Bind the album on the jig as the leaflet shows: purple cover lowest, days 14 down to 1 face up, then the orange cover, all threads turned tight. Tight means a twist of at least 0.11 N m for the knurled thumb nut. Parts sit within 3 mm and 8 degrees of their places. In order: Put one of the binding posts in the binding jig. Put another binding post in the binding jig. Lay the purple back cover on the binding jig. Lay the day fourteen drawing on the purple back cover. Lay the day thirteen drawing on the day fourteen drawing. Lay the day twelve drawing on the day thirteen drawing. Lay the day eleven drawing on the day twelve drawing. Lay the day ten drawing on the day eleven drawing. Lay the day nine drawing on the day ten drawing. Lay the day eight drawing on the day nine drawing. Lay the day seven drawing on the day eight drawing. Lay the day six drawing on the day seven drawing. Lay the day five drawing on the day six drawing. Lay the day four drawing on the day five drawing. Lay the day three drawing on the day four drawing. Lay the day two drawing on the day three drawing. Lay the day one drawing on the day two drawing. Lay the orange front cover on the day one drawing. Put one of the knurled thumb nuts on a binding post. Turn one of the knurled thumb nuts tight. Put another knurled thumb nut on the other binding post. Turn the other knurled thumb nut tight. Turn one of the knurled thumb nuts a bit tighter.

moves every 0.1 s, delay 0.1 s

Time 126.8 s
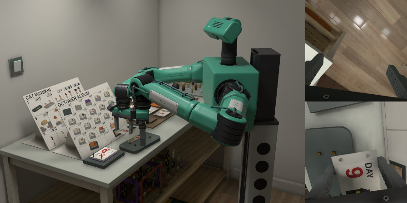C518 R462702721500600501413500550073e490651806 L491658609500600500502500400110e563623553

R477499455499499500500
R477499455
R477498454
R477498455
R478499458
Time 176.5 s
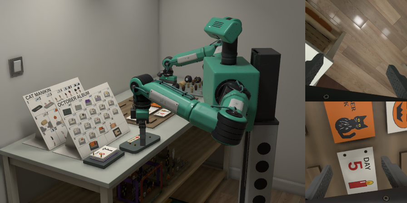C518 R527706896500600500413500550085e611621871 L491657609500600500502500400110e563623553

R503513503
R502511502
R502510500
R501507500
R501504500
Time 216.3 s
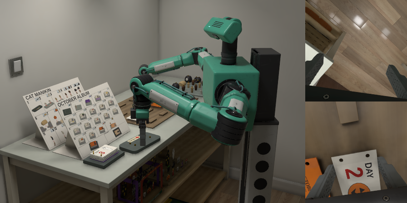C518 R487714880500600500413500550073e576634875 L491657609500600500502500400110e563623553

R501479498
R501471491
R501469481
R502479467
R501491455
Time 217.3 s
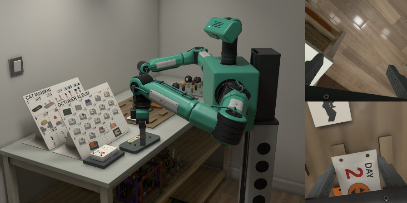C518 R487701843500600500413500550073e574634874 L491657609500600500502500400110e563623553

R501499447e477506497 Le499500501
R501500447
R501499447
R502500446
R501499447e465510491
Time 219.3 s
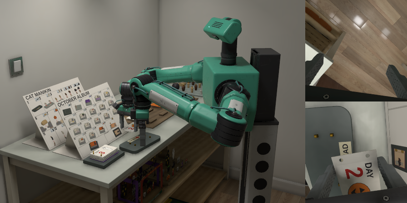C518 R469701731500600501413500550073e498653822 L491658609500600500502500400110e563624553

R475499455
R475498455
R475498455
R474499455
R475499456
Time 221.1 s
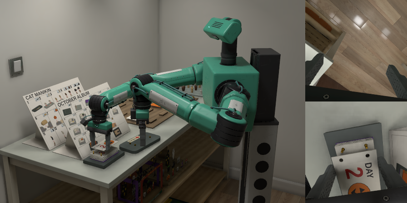C518 R440701678500600500413500549073e486648760 L491658609500600500502500400110e563624553

hold
hold
hold
R499501496
R497504493
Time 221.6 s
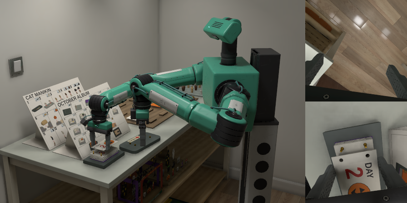C518 R440702679500600500413500549073e486648761 L491658609500600500502500400110e563624553

R498505495
R500505499
R501505502
R501505502
R501506501500501500500
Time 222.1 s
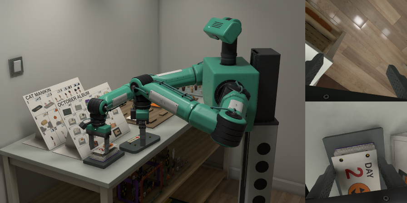C518 R439705677500600500413500549073e487649758 L491658609500600500502500400110e563624553

R501508500
R501505501
hold
hold
hold
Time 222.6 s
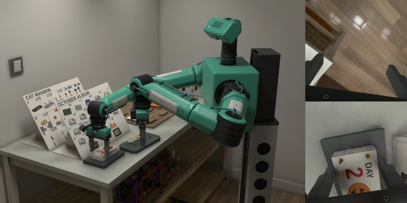C518 R439708677500600500413500550073e487651757 L491658609500600500502500400110e563624553

R501499501500500500510
R501499501500500500509
hold
hold
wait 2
R501497501
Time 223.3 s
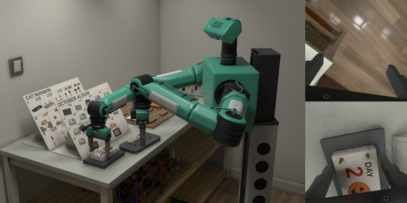C518 R439708677500600500413500550082e487651757 L491658609500600500502500400110e563624553

R502489503
R505481508500500500503
R513484522
R520491537
R524497547
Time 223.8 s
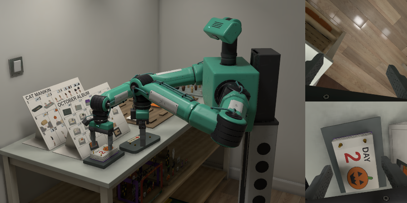C518 R444702686500600500413500550085e485649770 L491658609500600500502500400110e563624553

R526500549500500500500
R527501549
R528501549
R528501550
R527501550
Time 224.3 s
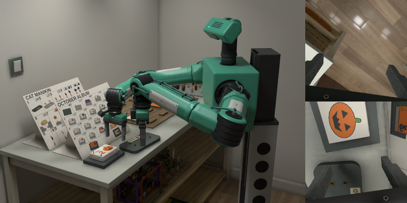C518 R458702713499600500413499550085e489652801 L491658609500600500502500400110e563624553

R527501550
R527501549
R527501549
R526501550
R526502551
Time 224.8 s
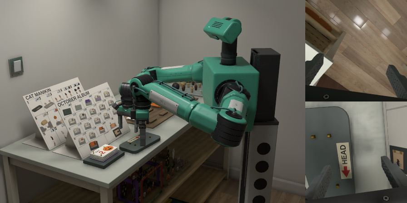C518 R473703740499600500413500550085e501653828 L491658609500600500502500400110e563624553

R525502551
R521501552
R516501553
R511501554
R505501555
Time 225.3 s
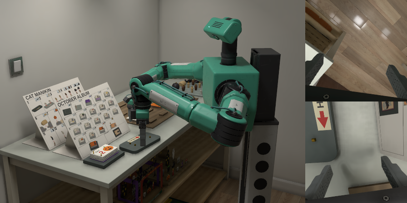C518 R482703768500600500413500550085e523650852 L491658609500600500502500400110e563624553

R498501555
R493501555
R487501553
R483500548e521491512
R483500539e514492508
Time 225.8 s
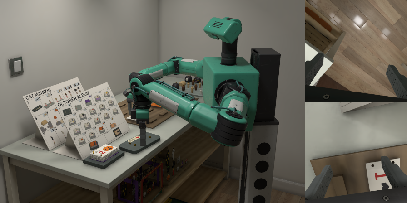C518 R478704795501600500413501550085e539646863 L491657609500600500502500400110e563624553

R485500530
R490500519
R495499510
R499499504
hold
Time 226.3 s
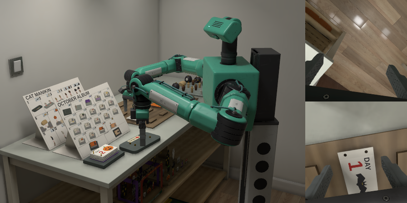C518 R472705807501600500413501550085e544644866 L491658609500600500502500400110e563623553

R501499500500500501500
hold
R501500500
R502506502
R503512504
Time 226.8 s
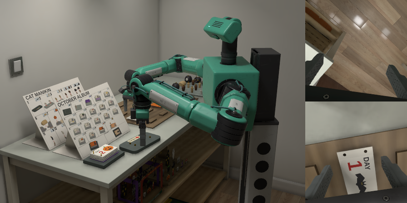C518 R472706807500600500413500550085e544644866 L491658609500600500502500400110e563623553

R503514504
R503513503
R502511502
R502510501
R501508500
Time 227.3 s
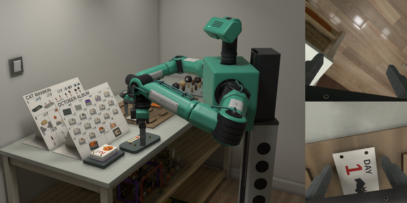C518 R473713809500600500413500550085e545645866 L491657609500600500502500400110e563623553

R501505500
hold
hold
R501499499500500500485
hold
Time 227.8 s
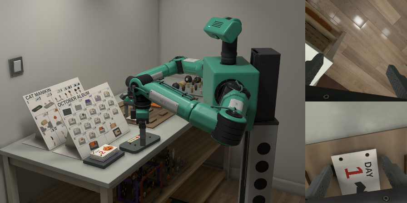C518 R473715809500600500413500550085e545646866 L491657609500600500502500400110e563623553

hold
hold
R501498501
R501489501500500500496
R501479499
R504471492
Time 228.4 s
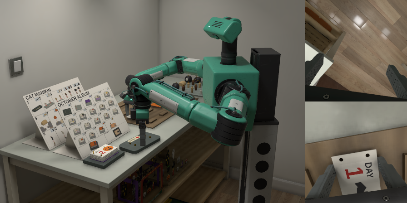C518 R473710809500600500413500550073e546645866 L491657609500600500502500400110e563623553

R509469483
R515479469
R520492457e482501492
R521499452
R519500451
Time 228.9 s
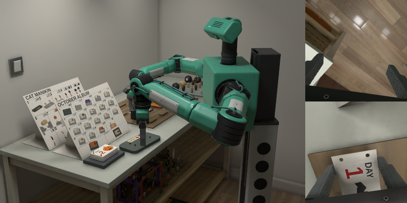C518 R481701790500600500413500550073e539644863 L491658609500600500502500400110e563624553

R513500449
R507499447
R499499447
R491499449e457507464
R483499451
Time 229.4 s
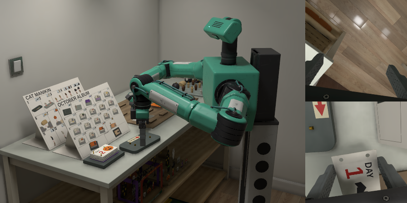C518 R483701764500600500413500550073e522650852 L491658609500600500502500400110e563624553

R479499452
R477499453
R476499454
R477499454
R477499454
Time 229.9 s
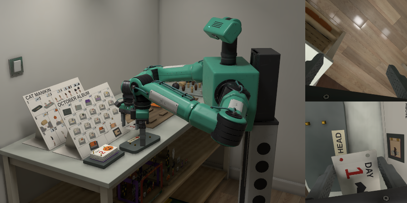C518 R470701735500600500413500550073e498653823 L491658609500600500502500400110e563624553

R476499454
R476499454
R476498454
R476498454
R476499454
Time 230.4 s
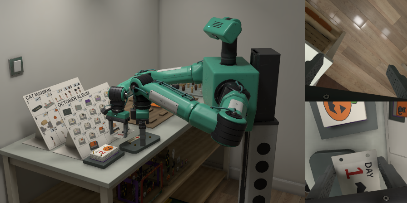C518 R456701708500600501413500550073e488652795 L491658609500600500502500400110e563624553

R476499455
R476499455
R477499457499499501500
R481499465
R486499475
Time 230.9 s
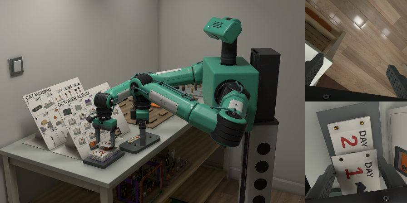C518 R444701686501600500413500549073e485649772 L491658609500600500502500400110e563624553

R491499485
R495499493
R498499498
R500499500500500500500
hold
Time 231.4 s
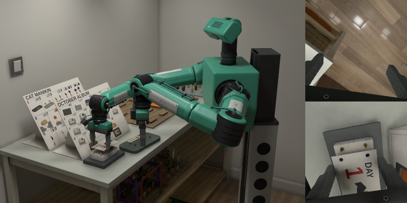C518 R441701679500600500413500549073e486648761 L491658609500600500502500400110e563624553

hold
R499501497
R497503494
R498505495
R500505499
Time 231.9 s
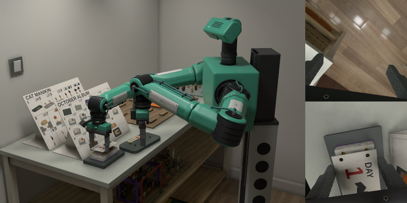C518 R439703677500600500413500549073e486648757 L491658609500600500502500400110e563624553

R501505501
R501505502
R501506501
R501506501
R501504501
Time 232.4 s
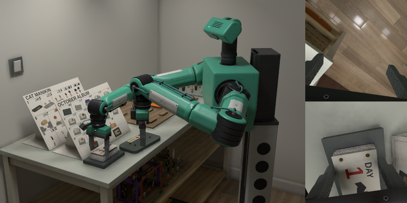C518 R439707677500600500413500549073e487650757 L491658609500600500502500400110e563624553

hold
hold
hold
R501499501500500500510
R501499501500500500509
hold
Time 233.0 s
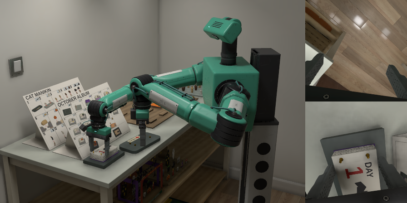C518 R439707677500600500413500549083e487650757 L491658609500600500502500400110e563624553

hold
R502494502
R503485505
R509482515500500500509
R517488531
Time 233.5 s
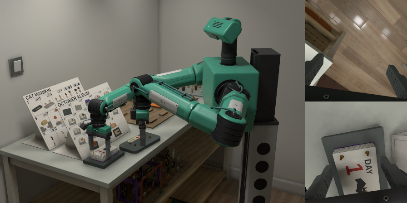C518 R440704678500600500413500549082e486648762 L491658609500600500502500400110e563624553

R523495543
R526498547
R527499548
R528500548
R528501549
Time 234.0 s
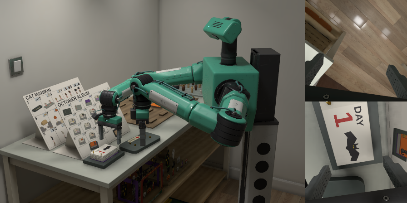C518 R453702702499600500413499549091e487651792 L491658609500600500502500400110e563624553

R527501549
R527500549
R527501549
R527501548
R527501548
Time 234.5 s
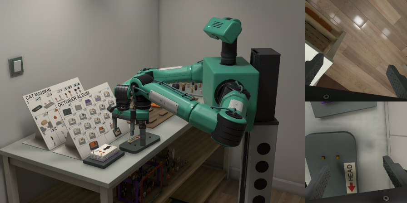C518 R467702728500600500413500549091e496652820 L491658609500600500502500400110e563624553

R526500549
R525501550
R524501551
R522501551500501500500
R521500551
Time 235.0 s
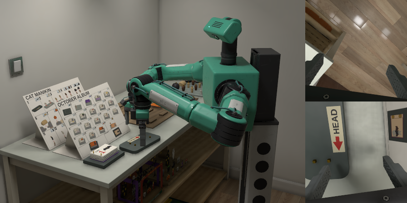C518 R481703755500600500413500549091e515651845 L491658609500600500502500400110e563624553

R520500552
R518501552
R516501552
R515500553
R514500553
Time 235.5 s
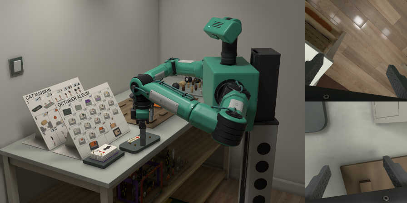C518 R490703784500600500413500550091e542645865 L491658609500600500502500400110e563624553

R513500553
R512501553
R511500553
R512500553
R512500553
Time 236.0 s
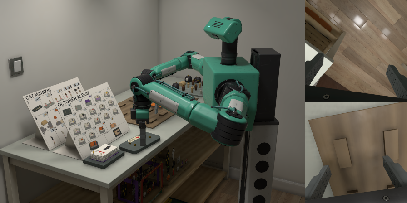C518 R497703813500600500413500550091e570636874 L491657609500600500502500400110e563624553

R512500552
R512500552
R512500553
R512500553e530491500
R512500551
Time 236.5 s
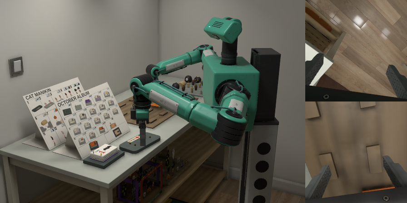C518 R502704840500600499413500550091e586629875 L491657609500600500502500400110e563624553

R510500546
R509500537
R506499525
R504499515
R502499507
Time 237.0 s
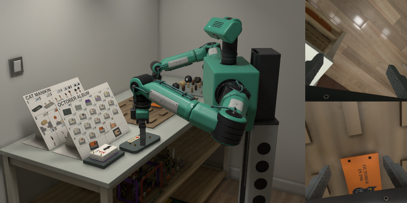C518 R507704863500600499413501550091e597625874 L491657609500600500502500400110e563623553

hold
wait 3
R501499499
R501499498
R501499498
hold
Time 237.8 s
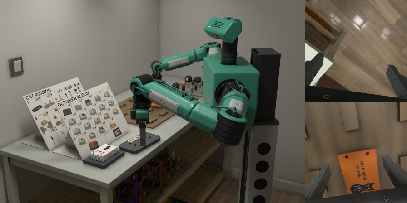C518 R507704864500600500413500550091e597625874 L491657609500600500502500400110e563623553

hold
R502506503
R503513506
R503514506
R503513505
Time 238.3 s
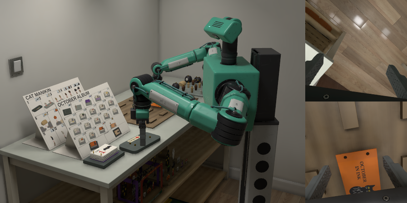C518 R508709866500600499413501550091e596625874 L491657609500600500502500400110e563623553

R502511504
R501509502
R501507500
R501505500
R501503500
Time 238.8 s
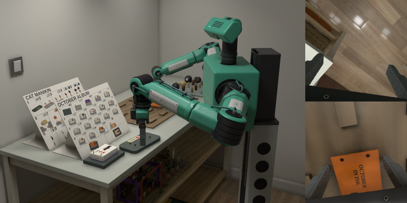C518 R508714867500600499413501550091e595625874 L491657609500600500502500400110e563623553

hold
R501499500
R501498500501500500485
hold
hold
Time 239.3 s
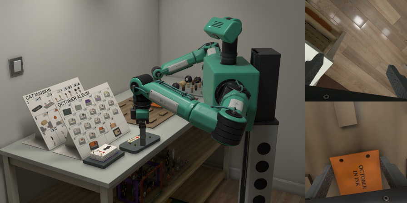C518 R508714867500600500413500550079e595625874 L491657609500600500502500400110e563623553

hold
R501498499
R501489499500500501496
R501479498
R499471491
R496470481
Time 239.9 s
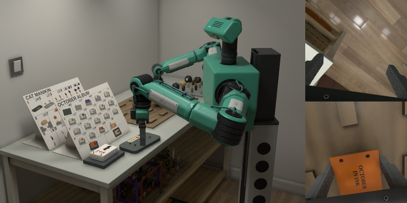C518 R508708866500600500413499550079e597625874 L491657609500600500502500400110e563623553

R493480467
R491492455e484511503
R490498449499500499500
R489499448
R489500448
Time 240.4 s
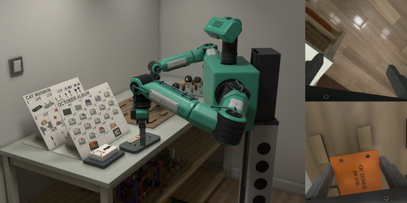C518 R503701844500600500413500550079e591628875 L491657609500600500502500400110e563623553

R489499448
R490499447
R490499447
R489499448
R489500448
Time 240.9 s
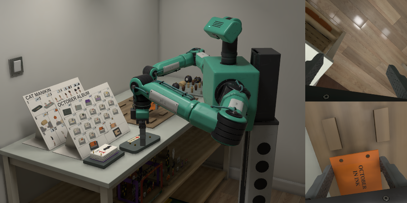C518 R497701815500600500413500550079e571635874 L491657609500600500502500400110e563623553

R489499448
R489499448
R489499448e448515479
R488499448e447512475
R487499449
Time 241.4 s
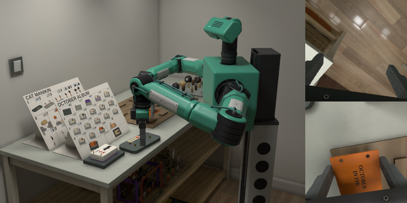C518 R490701786500600500413500550079e544644866 L491658609500600500502500400110e563623553

R486499449
R484499450
R483499450
R482499451
R481499451
